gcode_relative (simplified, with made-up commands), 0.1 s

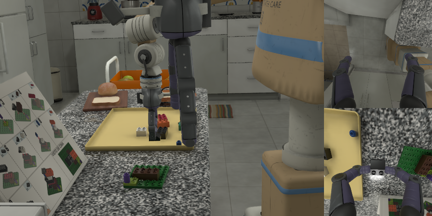R 352 -262 62, 0 0 -100, 10 100 0, 26, tips 0 -22 129, 0 20 130. L 334 425 323, 0 0 -100, 0 -100 0, 126, tips 0 75 146, 0 -74 147. Base. Camera 383 944 473, -5 -96 -26, -100 6 -4

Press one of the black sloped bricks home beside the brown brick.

T1 G91 G1 X1.9 Y8.5 Z-0.3 A-0.1 B-0.2 C7.3 S11.1
